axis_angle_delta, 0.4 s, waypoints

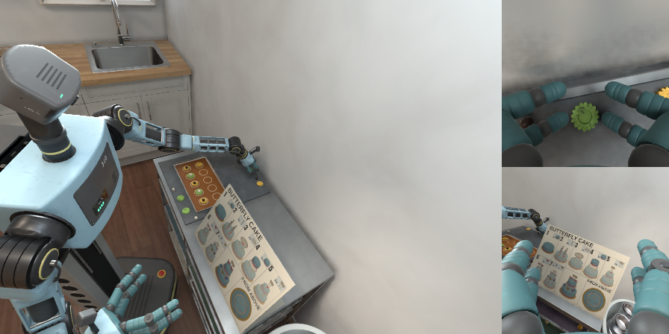R 329 -267 399, 64 77 -7, 76 -60 26, 112, tips 19 -66 131, 19 66 131, -19 66 131, -19 -66 131. L 616 502 29, 56 18 -81, 30 -95 0, 35, tips 19 26 110, 19 -25 110, -19 -26 110, -19 26 110. Base. Camera 455 -445 988, 10 70 -71, 99 -1 14

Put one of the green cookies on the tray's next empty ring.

right position: 0.0 0.0 0.0; rotation: 0.45 -0.89 0.08 0.1
left position: 0.0 0.0 -0.7; rotation: -0.14 0.17 -0.98 0.7; gripper: 3.5; thumb: 0.0 0.0 -0.1; index: 0.0 0.0 0.0; middle: 0.0 -0.1 0.0; ring: 0.0 0.0 0.0
base: 0.0 0.0 0.0
